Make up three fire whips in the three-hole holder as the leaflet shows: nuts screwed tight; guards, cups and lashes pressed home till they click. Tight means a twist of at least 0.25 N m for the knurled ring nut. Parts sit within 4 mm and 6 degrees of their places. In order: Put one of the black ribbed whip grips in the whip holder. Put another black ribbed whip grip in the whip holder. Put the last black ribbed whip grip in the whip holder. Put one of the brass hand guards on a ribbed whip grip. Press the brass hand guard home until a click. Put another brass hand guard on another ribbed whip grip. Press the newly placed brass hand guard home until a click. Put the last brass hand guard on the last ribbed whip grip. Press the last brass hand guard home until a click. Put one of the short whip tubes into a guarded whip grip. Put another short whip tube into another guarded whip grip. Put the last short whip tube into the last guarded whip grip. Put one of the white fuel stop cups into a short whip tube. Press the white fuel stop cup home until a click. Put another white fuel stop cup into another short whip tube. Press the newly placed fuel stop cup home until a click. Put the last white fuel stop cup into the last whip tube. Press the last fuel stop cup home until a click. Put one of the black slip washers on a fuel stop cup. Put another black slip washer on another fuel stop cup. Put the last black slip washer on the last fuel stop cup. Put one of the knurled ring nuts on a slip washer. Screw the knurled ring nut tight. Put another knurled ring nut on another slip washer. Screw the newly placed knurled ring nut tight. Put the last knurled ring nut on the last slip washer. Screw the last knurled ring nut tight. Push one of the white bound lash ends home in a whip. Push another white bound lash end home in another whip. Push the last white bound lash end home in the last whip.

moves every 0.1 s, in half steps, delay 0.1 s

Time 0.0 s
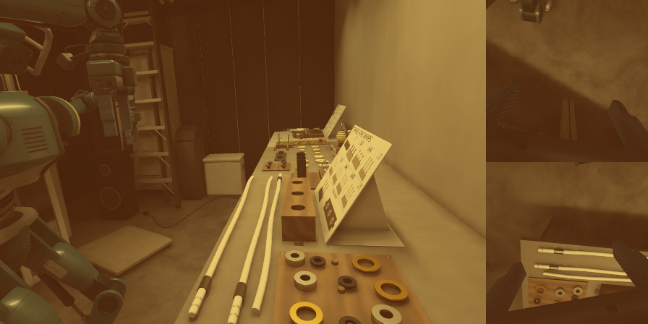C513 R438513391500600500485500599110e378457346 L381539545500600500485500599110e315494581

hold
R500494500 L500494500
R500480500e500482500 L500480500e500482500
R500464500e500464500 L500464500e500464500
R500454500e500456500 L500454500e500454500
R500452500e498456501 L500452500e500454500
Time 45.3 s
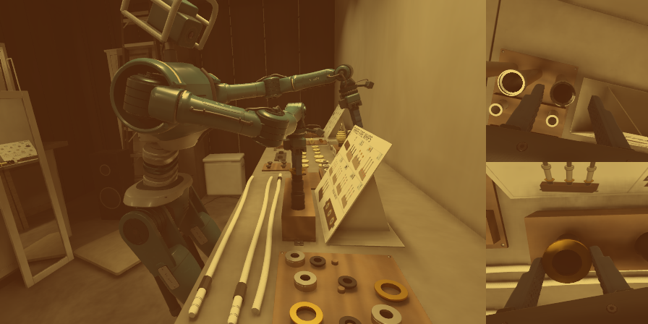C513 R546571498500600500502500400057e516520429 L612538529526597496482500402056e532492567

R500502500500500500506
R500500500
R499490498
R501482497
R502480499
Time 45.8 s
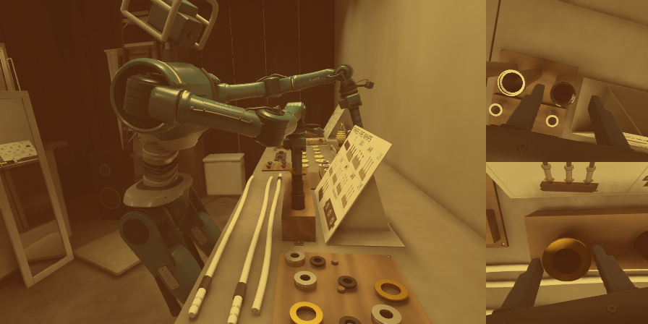C513 R545570498500600500502500400063e516520429 L612538529525597496482500402056e532492567

R502482499
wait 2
R500500500
hold
R500500500500500500473
hold
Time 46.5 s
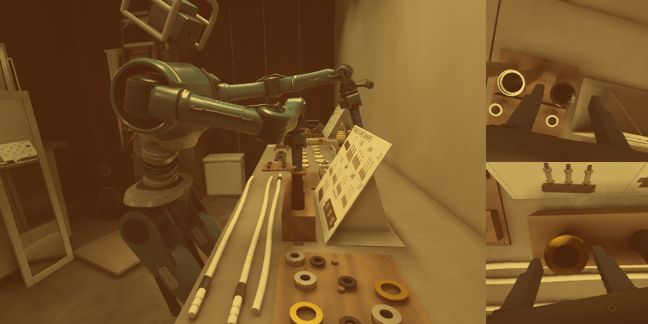C513 R546567498500600500502500400063e516518429 L612538529525597496482500402056e532492567

R500502500
R500506500
R500508500
R500508500
R500510500
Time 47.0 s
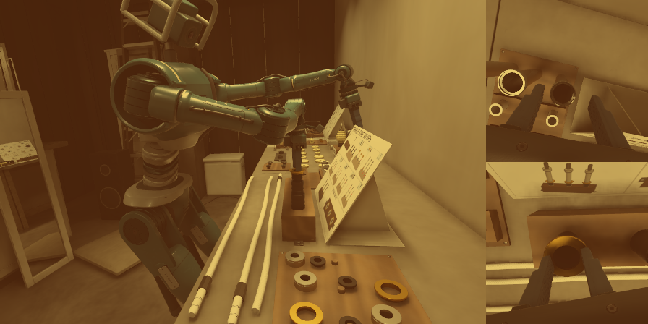C513 R546568498500600500502500400036e516518429 L612538529525597496482500402056e532492567

hold
hold
hold
R500512500
R500520500
R500526500
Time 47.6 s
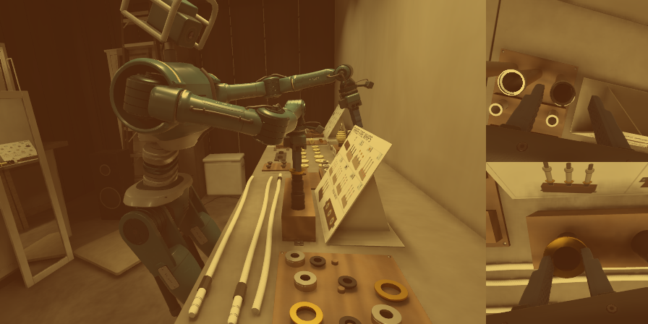C513 R546569498501600500502500400036e516519429 L612538529526597496482500402056e532492567

R500530500
R501530502
hold
R500522500
R500516500
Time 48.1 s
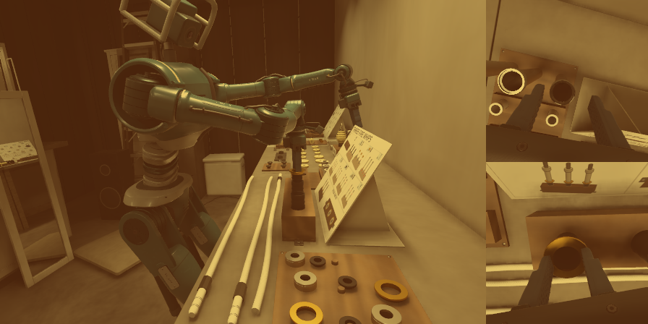C513 R546569498501600500502500400037e516519430 L612538529526597496482500402056e532492567

R500510500
R500504500
hold
hold
R500494500500500500536
R500484496
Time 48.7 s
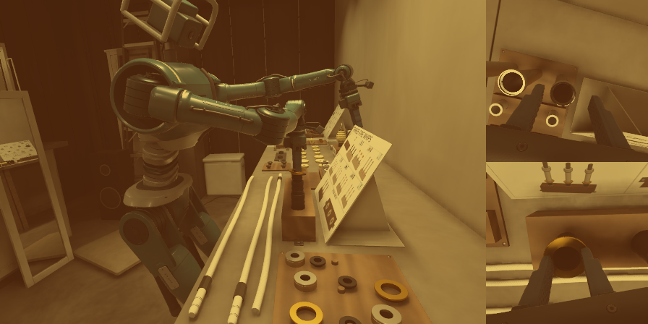C513 R546569498500600500502500400036e516519429 L612538529525597496482500402056e532492567

R501472475
R501466448
R503468420
R504474404
R505480397
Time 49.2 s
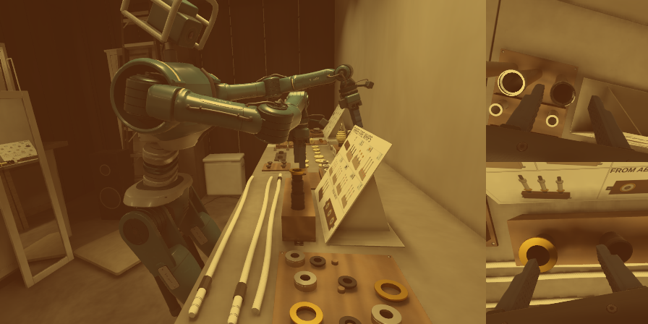C513 R546561484500600500502500400072e517516419 L612538529525597495482500402056e532492567

R507486396
R507494396
R508500395
R508506395
R508510395
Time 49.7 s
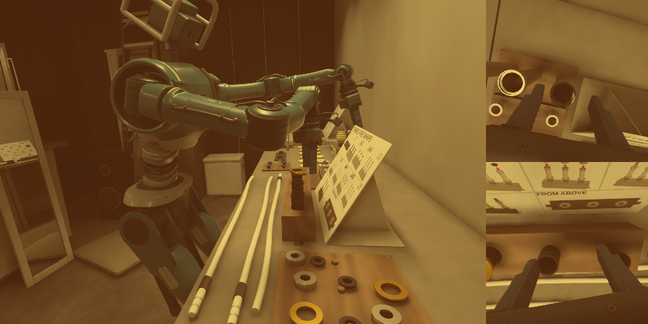C513 R548559452500600500502500400072e509515389 L612538529525597495482500402056e532492567

R511514396
R512518398
R512524398
R515528399
R515530401
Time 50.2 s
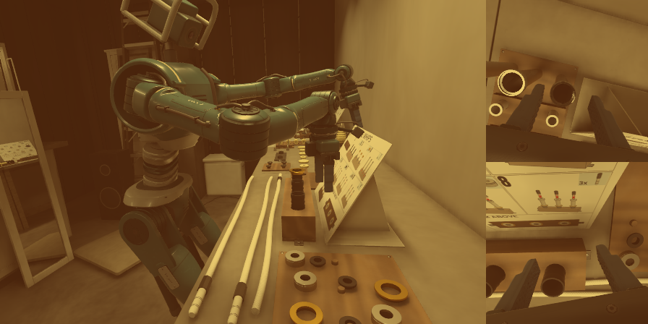C513 R551563426500600500502500400072e500515375 L612538529525597495482500402056e532492567

R516532403
R519536403
R519540403
R520540405
R522540404
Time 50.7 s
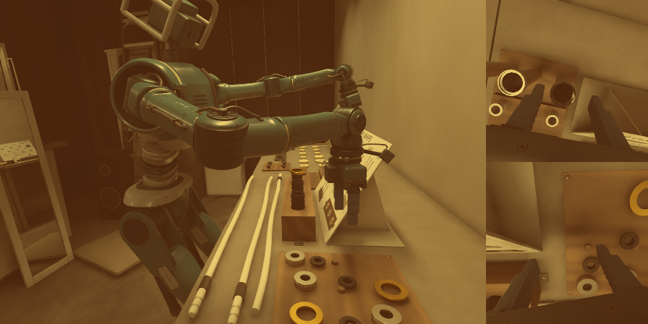C513 R556573399499600500502500400072e490516365 L612538529525597495482500402056e532492567

R523540406
R524540405499500498500
R526538409
R525534416
R520524437
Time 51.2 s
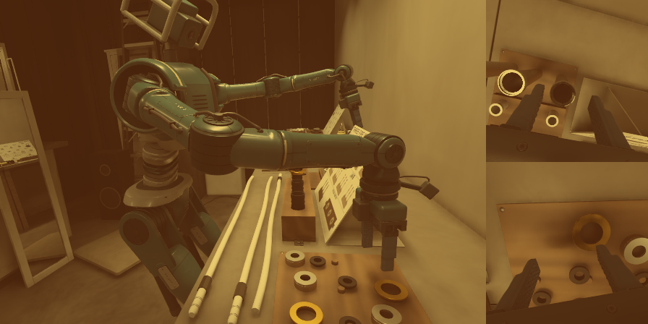C513 R562584373500600500502500400072e488518364 L612538529526597496482500402056e532492567

R514512460
R508504480
hold
hold
hold
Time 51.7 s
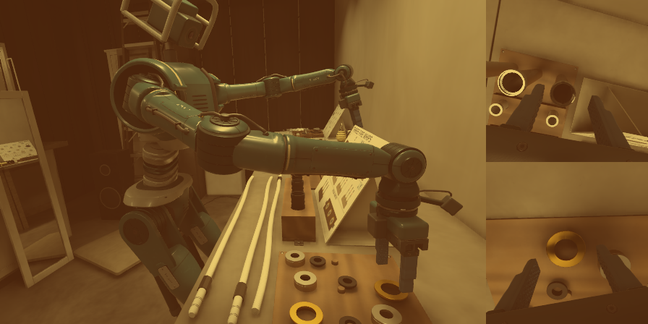C513 R564587365500600500502500400072e491518366 L612538529525597496482500402056e532492567

R499522503
R499544503
R499548503
R498536501
R498522501
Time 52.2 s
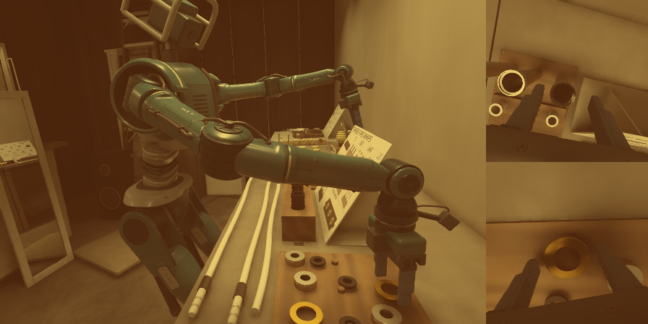C513 R564595365500600500502500400072e491521368 L612538529525597496482500402056e532492567

hold
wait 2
R502498499500500500460
R502498499500500500460
R500500500500500500460
R500500500500500500460
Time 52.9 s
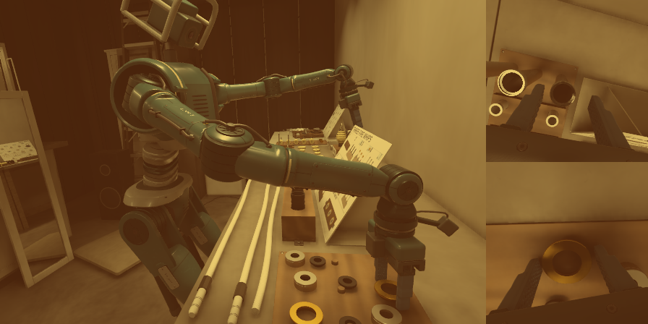C513 R564597365500600500502500400058e492523369 L612538529525597496482500402056e532492567

R500500500500500500490
R500500500500500500490
R500496500500500500490
R500486500
R495474513
R487464538501500497500
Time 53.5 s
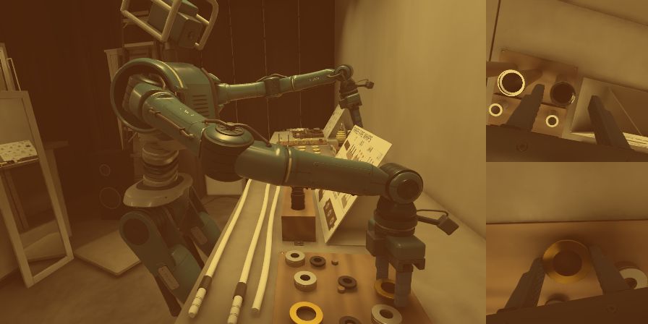C513 R564595366500600500502500400056e491521368 L612538529525597496482500402056e532492567

R481458561
R476456577501500497500
R474456587
R472456588
R473456589502500499500
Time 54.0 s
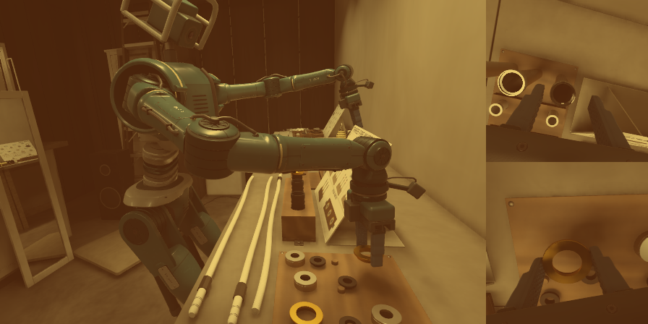C513 R559584383503600500502500400056e486519363 L612538529525597496482500402056e532492567

R473456589501500497500
R470456588
R471456590501500497500
R471458590
R471462590501500497500
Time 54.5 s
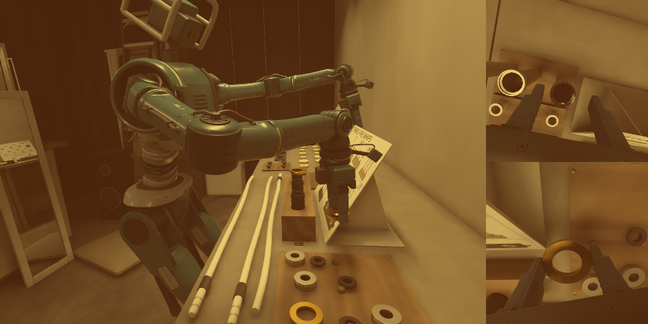C513 R551572407505600500502500400056e488517364 L612538529525597496482500402056e532492567

R469464591500500496500
R468468592500500496500
R465476591502500495500
R466486593501498493500
R464496594500498491500
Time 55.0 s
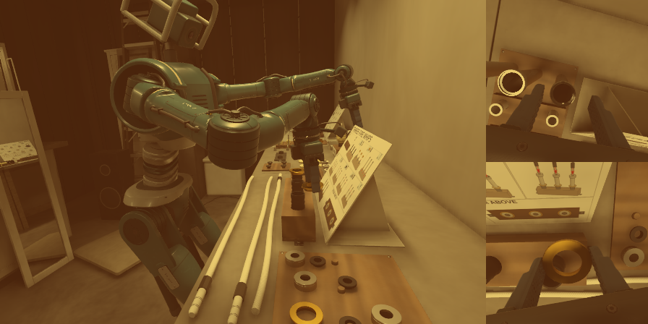C513 R543563433510599500502500400056e496518371 L612538529525597496482500402056e532492567

R465502596500500491500
R467504595501500493500
R468504592502500495500
R473504580502500495500
R480502559
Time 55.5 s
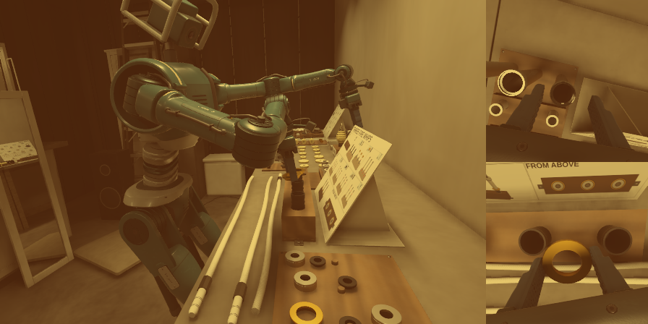C513 R533563459518598500502500400056e506522387 L612538529525597496482500402056e532492567

R488500535501500497500
R494500514
hold
hold
hold
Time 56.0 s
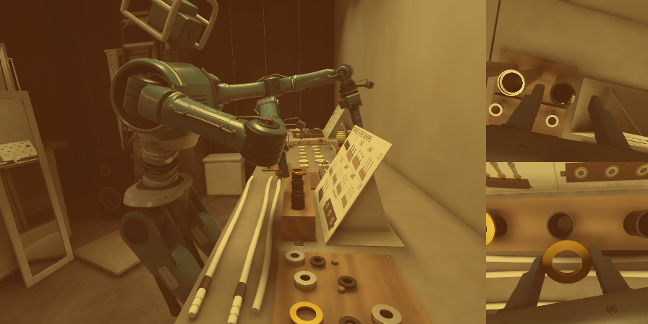C513 R530563468520598501502500400056e509523395 L612538529525597496482500402056e532492567

R516502501
R532504502
R539508503
R539512503
R527514500
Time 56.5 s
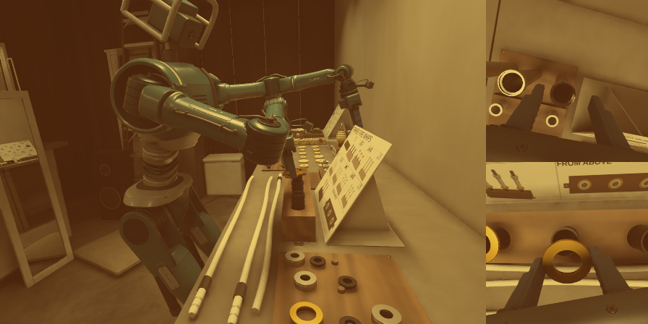C513 R537565468520598501502500400056e510523396 L612538529525597496482500402056e532492567

R513516500
R504516500
R503512501
R503508501
R503504501501500502500
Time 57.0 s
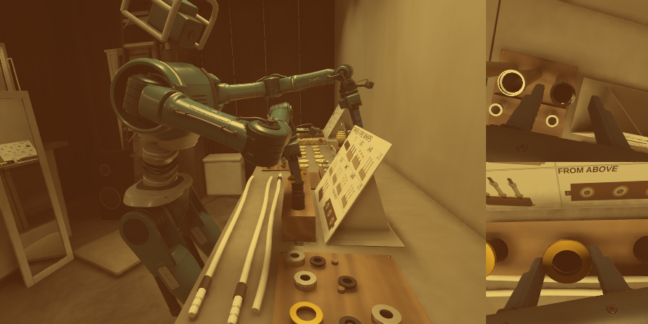C513 R540569468520598501502500400056e509524396 L612538529525597496482500402056e532492567

R503504501499500512500
R503504501499500521500
R502506499499500525500
R499508498500500522500
R498506501500500513500
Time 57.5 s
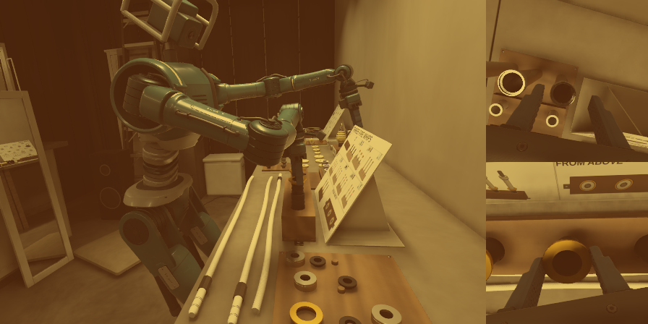C513 R541571468504600500502500400056e510524399 L612538529525597496482500402056e532492567

hold
hold
hold
R500502500501500502510
R500502500501500502507
R500502500500500500500
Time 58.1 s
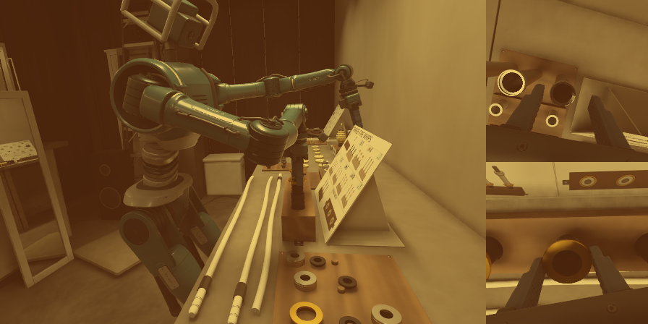C513 R541571468500600500502500400058e511524400 L612538529525597496482500402056e532492567

hold
R500494500
R500486500
R500480500
R499480498
